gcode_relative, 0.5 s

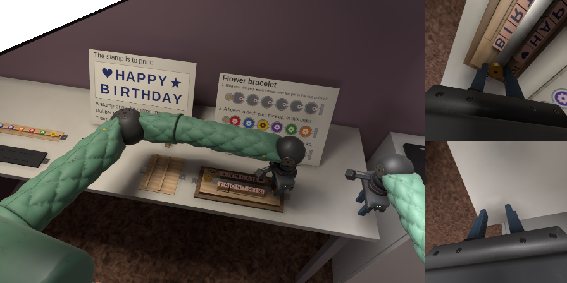R 599 -663 876, 0 0 -100, 100 7 0, 36. L 613 -393 846, -1 0 -100, 93 37 -1, 33. Camera 58 -281 1724, 62 13 -78, 24 -97 3

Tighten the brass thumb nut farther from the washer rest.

T2 G91 G1 X-0.8 Y-0.6 Z1.0 A0.0 B-0.1 C59.9 S32.7
